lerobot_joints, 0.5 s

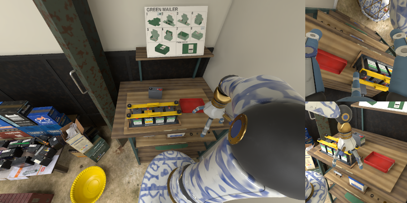R joints 32 -6 2 126 0 60 -120, 319 -146 1042, 0 0 -100, 0 100 0, 142, tips 0 -82 147, 71 41 147, -71 41 147. Torso joints 526. Base. Camera 20 148 1549, 67 -2 -74, -4 -100 0
{"j1.pos": 31.8, "j2.pos": -6.4, "j3.pos": 2.3, "j4.pos": 126.5, "j5.pos": 0.3, "j6.pos": 59.9, "j7.pos": -119.7, "grip.pos": 100, "thumb_x.pos": 0.0, "thumb_y.pos": -81.8, "thumb_z.pos": 146.7, "index_x.pos": 70.7, "index_y.pos": 40.8, "index_z.pos": 146.7, "middle_x.pos": -70.7, "middle_y.pos": 40.8, "middle_z.pos": 146.7, "t1.pos": 526.1, "forward.pos": 0.0, "left.pos": 0.0, "turn_left.pos": 0.0}

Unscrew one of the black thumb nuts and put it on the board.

{"j1.pos": 31.8, "j2.pos": -6.6, "j3.pos": 2.3, "j4.pos": 126.6, "j5.pos": 0.3, "j6.pos": 59.9, "j7.pos": -119.7, "grip.pos": 100, "thumb_x.pos": 0.0, "thumb_y.pos": -81.8, "thumb_z.pos": 146.7, "index_x.pos": 70.7, "index_y.pos": 40.8, "index_z.pos": 146.7, "middle_x.pos": -70.7, "middle_y.pos": 40.8, "middle_z.pos": 146.7, "t1.pos": 526.1, "forward.pos": 41.1, "left.pos": -22.5, "turn_left.pos": 3.0}
